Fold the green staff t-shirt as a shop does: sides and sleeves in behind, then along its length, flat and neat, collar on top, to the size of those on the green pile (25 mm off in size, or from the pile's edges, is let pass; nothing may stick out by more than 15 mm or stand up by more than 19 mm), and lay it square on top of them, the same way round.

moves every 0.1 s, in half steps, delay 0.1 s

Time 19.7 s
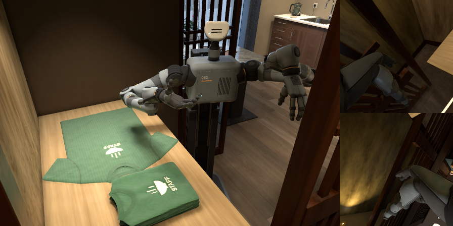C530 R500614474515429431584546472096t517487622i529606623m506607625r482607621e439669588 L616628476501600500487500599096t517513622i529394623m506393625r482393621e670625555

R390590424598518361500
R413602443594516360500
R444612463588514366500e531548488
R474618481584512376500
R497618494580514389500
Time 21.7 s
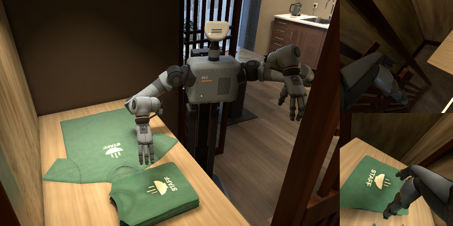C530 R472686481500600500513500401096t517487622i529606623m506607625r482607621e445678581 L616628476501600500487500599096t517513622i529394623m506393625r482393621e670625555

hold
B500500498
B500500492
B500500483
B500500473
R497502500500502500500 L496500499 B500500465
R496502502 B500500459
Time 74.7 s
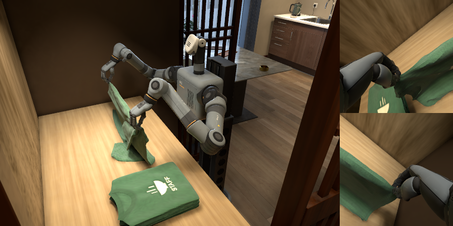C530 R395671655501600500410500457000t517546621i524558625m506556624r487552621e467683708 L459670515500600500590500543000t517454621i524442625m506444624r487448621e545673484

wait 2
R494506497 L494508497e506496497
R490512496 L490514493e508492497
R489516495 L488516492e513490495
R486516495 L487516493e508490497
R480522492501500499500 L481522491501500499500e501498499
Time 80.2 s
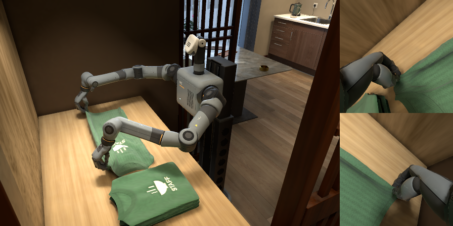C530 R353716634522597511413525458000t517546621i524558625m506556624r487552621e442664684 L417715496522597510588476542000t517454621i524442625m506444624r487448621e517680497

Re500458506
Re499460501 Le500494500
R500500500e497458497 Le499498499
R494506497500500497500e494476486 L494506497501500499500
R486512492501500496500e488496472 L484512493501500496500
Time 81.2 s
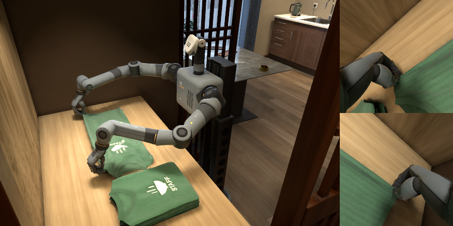C530 R347721631528595513414531459000t517546621i524558625m506556624r487552621e436658671 L411720493527595513586470541000t517454621i524443625m506444624r487448621e509678502

R480518489503500494500 L480518492504500493500
R476516488504500496500 L480518492504500493500t504476487m500509496r500501500
R477514489504500496500 L481516493503500494500
R494514492503500494500e498512377 L486512495501500496500
Re502506428 L493506496500500497500
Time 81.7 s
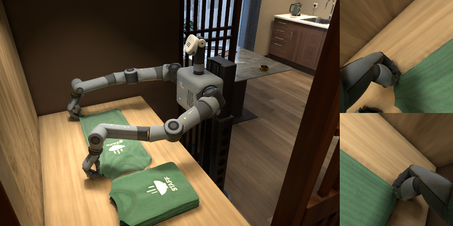C530 R343725628533593515416536459000t517546621i524558625m506556624r487552621e434661652 L406725492533593516584463540000t517453621i524443625m506444624r487449621e501674509

R503502503
hold
L501498501
hold
hold
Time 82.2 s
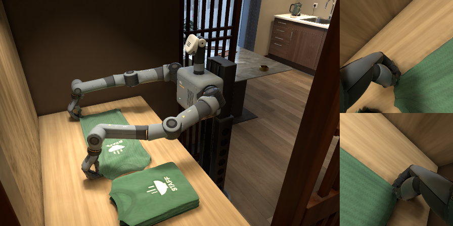C530 R343726628533593516416537460000t517546621i524558625m506556624r487552621e435662642 L406725492534593516584463540000t516453621i524443624m506444624r487449621e499673511

L500500500
hold
L500498503
L501498501
hold
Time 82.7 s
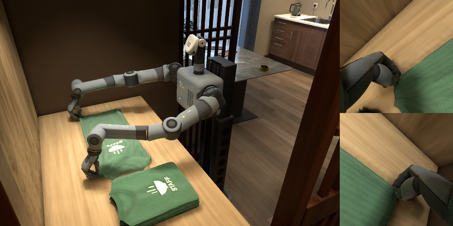C530 R343726628533593516416537460000t517546621i524558625m506556624r487552621e435662641 L406725492534593516584463540000t516453621i524443624m506444624r487449621e499673511

hold
hold
L499498501
Rt503518491i499483493m500493497r500501500e496502513 Lt504482491i499516494m500507497r500499500
Rt501503498i499492497m500499499r500505500e494502533 L500498500t502497498i499506497m500502499r500495500
R501498501t500491502i500499499m500502500r499507500e494498541 Lt500509502i500500499m500499500r499493500
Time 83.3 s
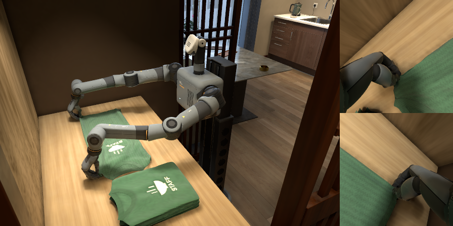C530 R343726628533593516416537460000t517546621i524558625m506556624r487552621e434662644 L406725492534593516584463540000t517454621i524443625m506444624r487448621e499673511

Rt500485503i500504500m500506501r499508500e497500530 L501498501t500515502i501494500m500494500r499492500
Ri500502500m500504501r500504500 L500496500t500512503i500496501m500496501r500496500
R501498499t500489501i501507500m500507500r499507500 L500498500499500501500t500511501i501493501m500493501r499493500
Rt500497500i500502500m500502500r500503500 L500498500t500504500i500497500m500497500r500496500
R500498500t500495500i501506500m500505500r499506500 Lt500505500i501494500m500494500r499493500
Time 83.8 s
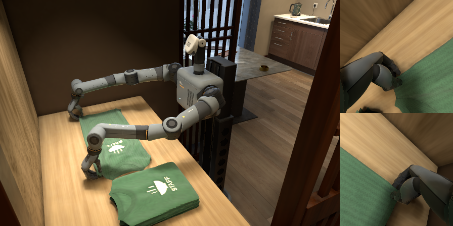C530 R343726628533593516416537460016t517530624i525562624m506563625r486563621e434662649 L406724492533593515584463540016t517470624i525437625m506437625r486438621e499673511

R499498501499500501500t500498500i500503500m500502500r500503500 L500498500t500501500i500499500m500499500r500498500
Rt500495500i501506500m500506500r499506500 L500498500501500501500t500505500i500495500m500495500r500494500
R500496503t500498500i500502500m500502500r500502500 L500496500500500503500t500502500i500498500m500498500r500498500
R497492500499500504500t500495500i500504500m500505500r500504500 L498492496497500506500t500505500i500495500m500495500r500495500
R496486502497500509500t500498500i500502500m500502500r500502500 L498486493496500507500t500502500i500498500m500498500r500499500
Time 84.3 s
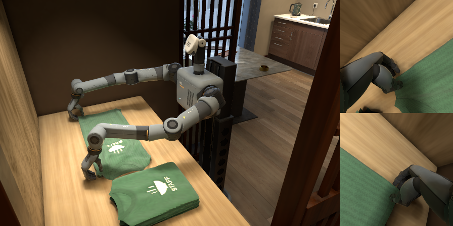C530 R343725628532593515416536460026t517526624i525568625m506568625r485569621e434662653 L406724492532594515585465540025t517474624i525432625m506432625r485432621e500674509

R496482502496500510500t500495500i500504500m500504500r500504500 L500482494495500509500t500505500i500496500m500495500r500496500
R496480502493500510500t500498500i500502500m500502500r500502500 L498480496496500510500t500502500i500498500m500498500r500498500
R496482502493500510500t500496500i500504500m500504500r500504500 L497482494496500510500t500505500i500496500m500496500r500496500
R494480500496500510500t500498500i500502500m500502500r500502500 L497482494496500510500t500502500i500498500m500498500r500498500
R499472501495500511500t500496500i500504500m500504500r500504500e510480545 L501472499495500511500t500504500i500496500m500496500r500496500
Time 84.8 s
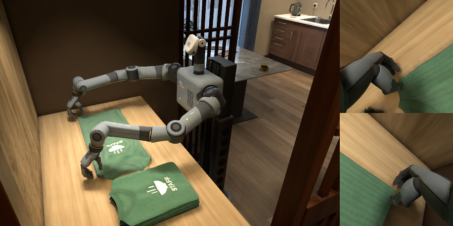C530 R341721628524596512413527458035t517521624i526572625m506573625r485573621e435660663 L405720490524596511587473541034t517479624i526428625m506427625r485427621e504675506

R506464503493500513500i500502500m500502500r500502500 L506464503493500513500t500502500i500498500m500498500r500498500
R510460507492500514500t500496500i500503500m500503500r500503500 L510460504493500516500t500504500i500496500m500497500r500496500
R510460504492500514500t500498500 L510458504495500514500t500502500i500498500r500498500
R509458503492500514500t500497500i500503500m500503500r500503500 L509460503493500513500t500504500i500497500m500497500r500497500
R509460503493500513500 L506460503493500513500t500502500
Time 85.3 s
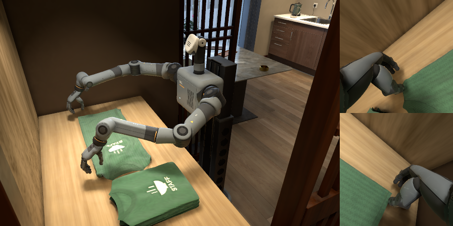C530 R342711629511599505410512457044t517516624i526577625m506577625r485577621e439655680 L406709490510599505590488543044t516483624i526423625m506423625r485422621e512676499

R507460504495500514500t500496500i500503500m500503500r500503500 L507462504495500514500t500504500i500497500m500497500r500497500
R507462504493500513500 L507462504495500514500
R506476503495500509500t500498500i500502500r500502500 L507478501
L501492501499500501500
R499502499
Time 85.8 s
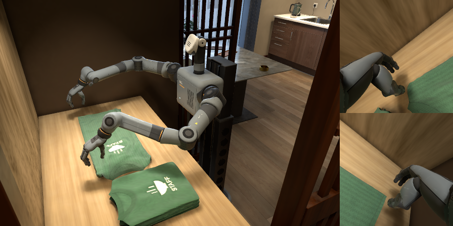C530 R343702629500600500410500457051t517513624i527580625m506581625r484581621e443652687 L407701491500600500590500543051t516487624i527420625m506419625r484419621e517677496

L497502500500500500500
B501500501
B508500511
L501498499 B518500526
R496504493 B525501538
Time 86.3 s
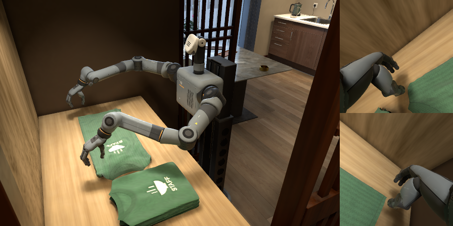C530 R342702628500600500410500456052t517512624i527581625m506581625r484581621e441652685 L407700490500600500590500544051t516487624i527420625m506419625r484419621e516677495

L494510489 B524501536
B514500520
R504494507 L504496504
hold
hold
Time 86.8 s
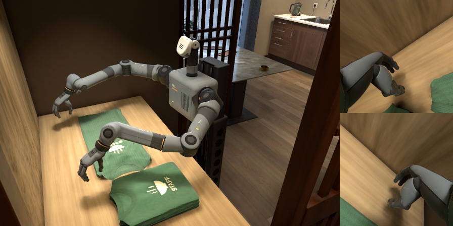C530 R332703601501600501415501448052t517512624i527581625m506581625r484581621e427651672 L410703470501600501585499552051t516487624i527420625m506419625r484419621e520677488

hold
hold
hold
R491510492
hold
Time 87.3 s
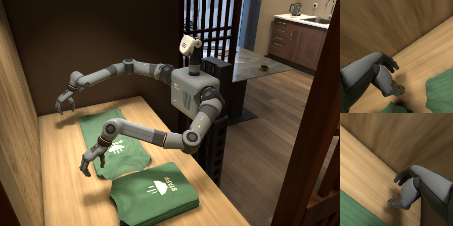C530 R333703604500600500414500448052t517512624i527581625m506581625r484581621e427652671 L410702472501600500586499551051t516488624i527420625m506419625r484419621e519677488

hold
R513496498500494500500 L508496515500496500500
R514504485500488500500m500501500 L502506524500492500500i500499500m500499500r500499500
R515508484500484500500 L501508534500490500500
R518504487500482500500i500501500r500501500 L503504541500490500500
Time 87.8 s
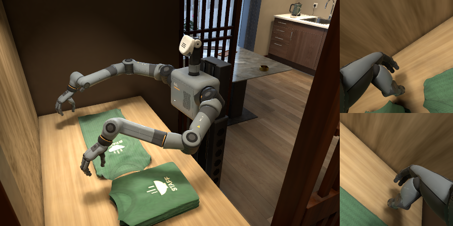C530 R336703602500600500418500443052t517512624i527581625m506581625r484581621e428652672 L411701476500600500584500555052t516488624i527419625m506419625r484419621e519678489

R524500487500482500500 L506502547500488500500
R525500485500480500500t500499500 L507504548500486500500t501501500i500499500r500499500
R526502484500478500500 L506504549500486500500
R526504481500476500500i500501500m500501500 L506506552501486499500t500501500m500499500
R526504481500476500500 L506506558501484499500
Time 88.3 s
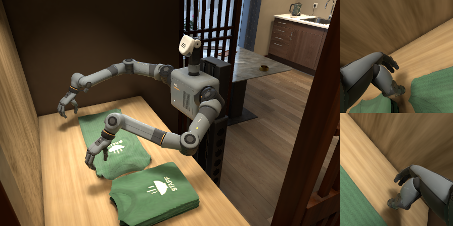C530 R342703599500600500429500430053t517512624i527582625m506582625r484582621e428652673 L412702487500600500577500564053t517488624i527418625m506418625r484418621e518681491

R529504481500474500500t500499500r500501500 L507504559500484500500t500501500i500499500r500499500
R532504481500474500500 L507504562500484500500
R532504478500474500500t500499500i500501500m500501500r500501500 L507506562499482499500t500501500m500499500
R533504476500472500500 L506506563499482499500
R533506476499470499500t500499500m500501500r500501500 L506504566500482500500t500501500i500499500m500499500r500499500e474504522
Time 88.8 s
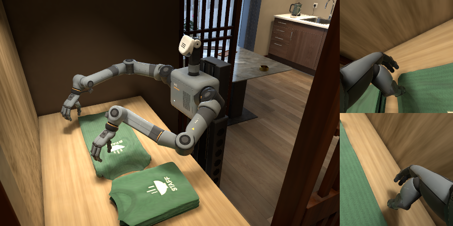C530 R350705593499600500450500413056t516511624i527583625m506583625r484583621e429653674 L414704506500600500565500576055t517489624i527417625m506417625r484417621e512685497

R533504476499470499500 L508504568501482499500
R533504476500472500500t500499500i500501500m500501500r500501500 L508506568501482499500t500501500i500499500m500499500
R535504478501472499500e495500490 L508506568500482500500
R536504476501470499500t500499500i500501500m500501500r500501500e494502489 L508506568500480500500t500501500i500499500m500499500r500499500
R535504475500468500500e493504487 L506506569500480500500
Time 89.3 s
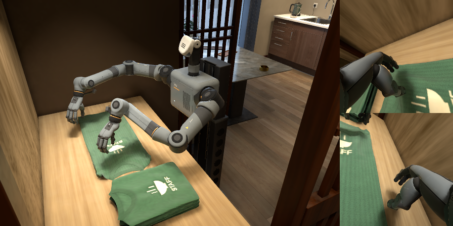C530 R360706586500600500476500403057t516510624i527584625m506584625r484584621e428654672 L416705524499600500550500587057t517490624i527416625m506416625r484416621e504687506

R533506476500472500500 L508506565500482500500e469474518
R519502485500484500500 L505502541e480462498
R508500494500494500500 L503500511501496499500e491478495
hold
hold
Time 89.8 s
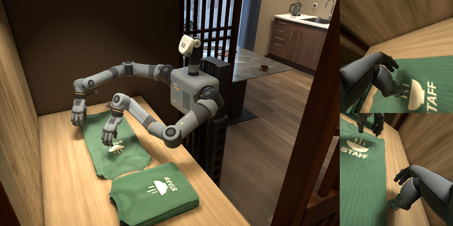C530 R365707582500600500492500400058t516509624i527584625m506584625r484584621e427655670 L417706535500600500540500592058t517491624i527416625m506416625r484416621e500683508

hold
hold
R514502491500488500500t500499500i500501500m500501500r500501500 L502502530500492500500t500501500m500499500r500499500e484464499
R529504481500474500500 L506504558500484500500i500499500e466428504
R535504478500470500500 L509504566500482500500e462424514
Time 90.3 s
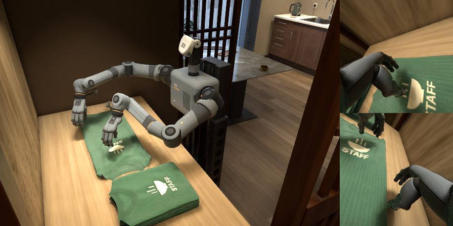C530 R367707582500600500496500400059t516509624i527584625m506585625r484585621e427655670 L417707537500600501538500592059t517491624i527416625m506416625r484415621e498680508

R535504478500472500500t501499500i500501500m500501500r500501500 L509504566500482500500t500501500i500499500m500499500r500499500e464438527
R533504476500472500500 L508504565500482500500e464442535
R532504478500472500500t500499500r500501500 L507504562500482500500t500501500i500499500m500499500e467450541
R529504478500474500500t500499500 L507504559500482500500e470462546
R529504478500474500500t500499500i500501500m500501500r500501500 L507504559501484499500t500501500i500499500m500499500r500499500e473470549
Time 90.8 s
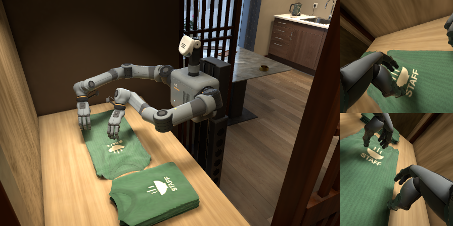C530 R376708575499600500526500403061t517508624i527585625m506586625r484586621e425658665 L420708557499600500520501598061t516492624i527414625m506414625r484414621e487661518

R529506481500476500500 L507504556501484499500e476474549
R528504482500476500500t500499500 L506504555500484500500e480474547
R528504482501478499500e494508480 L506504552500486500500e484480549
R524502484501480499500 L506502549500488500500t500501500i500499500e484480546
R521500484500480500500 L506502544501488501500e487476540
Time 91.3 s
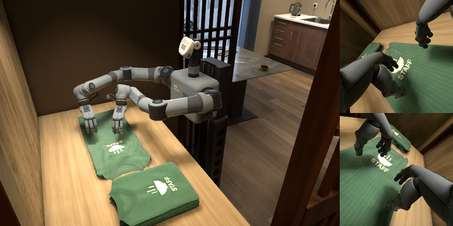C530 R384709570500600500546500411063t517507624i527586625m506586625r484587621e424660659 L421709572500600499505501600062t516493624i527414625m506414625r484413621e481654531

R522506485500482500500e500502489 L507504539501490501500e490480540
R519500485500484500500 L504502537500490500500e494474538
R517504491500486500500 L504504531500490500500e494476538
R508502494 L502500518
R503500497500498500500
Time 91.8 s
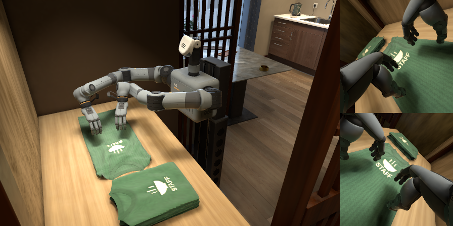C530 R389710566499600500559500420063t517507624i527586625m506586625r484587621e423661656 L422711581499600499496501600063t516493624i527413625m506414625r484413621e480649540

hold
hold
L500500500
hold
R500508500 L500510500
